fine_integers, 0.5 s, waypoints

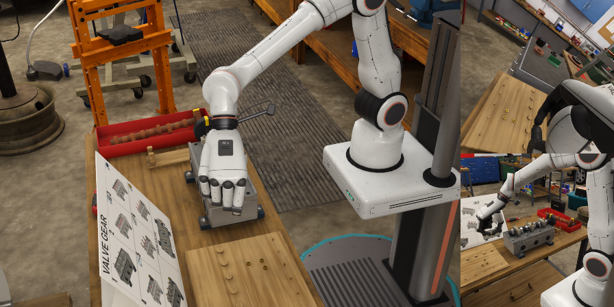R 552 230 146, 2 1 -100, 25 97 1, 0, tips 24 53 155, 26 78 157, 9 62 97, -14 58 87, -30 57 78. Base. Camera 758 1172 958, -17 -81 -56, -97 24 -5
55223,23047,14569,3902,30980,167,0,2447,5347,15504,2617,7805,15721,929,6227,9733,-1374,5843,8656,-3038,5658,7792,0,0,0

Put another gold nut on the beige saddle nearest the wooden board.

56094,13668,18106,-5306,30944,-18,0,2500,5619,15391,2696,7541,15609,924,6208,9737,-1387,5863,8653,-2994,5654,7770,-8,9,4
